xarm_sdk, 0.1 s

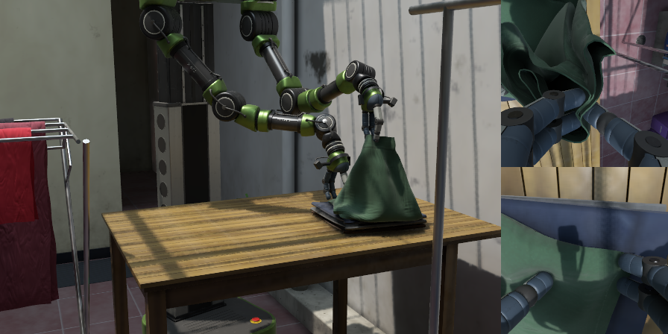R 628 108 876, 2 0 -100, -98 22 -2, 56, tips 0 -37 145, 12 38 146, -12 36 146. L 784 100 1091, 30 -19 -93, 85 -40 35, 0, tips 0 6 146, 12 -8 148, -12 -9 147. Base. Camera 1917 -1273 1328, -77 61 -18, 62 78 -1
right.set_servo_cartesian([627.7, 108.2, 876.3, -179.0, 0.4, -102.5])
right.set_gripper_position(378)
right.move_thumb(0.0, -36.6, 145.0)
right.move_index(11.5, 37.5, 146.0)
right.move_middle(-11.5, 35.6, 146.3)
left.set_servo_cartesian([784.2, 99.6, 1090.9, 159.3, 2.5, 63.7])
left.set_gripper_position(0)
left.move_thumb(0.0, 6.0, 146.4)
left.move_index(11.5, -7.9, 147.5)
left.move_middle(-11.5, -8.8, 147.2)
base.move(0.0, 0.0, 0.0)

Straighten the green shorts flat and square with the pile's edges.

right.set_servo_cartesian([624.4, 106.4, 889.3, -177.5, 1.2, -103.5])
right.set_gripper_position(317)
right.move_thumb(0.0, -38.6, 145.0)
right.move_index(11.5, 37.5, 147.0)
right.move_middle(-11.5, 37.6, 146.3)
left.set_servo_cartesian([782.6, 100.0, 1091.9, 159.3, 2.5, 63.7])
left.move_thumb(0.0, -13.3, 136.2)
left.move_index(11.5, 7.1, 140.8)
left.move_middle(-11.5, 6.1, 140.6)
base.move(-0.1, 0.0, 0.0)
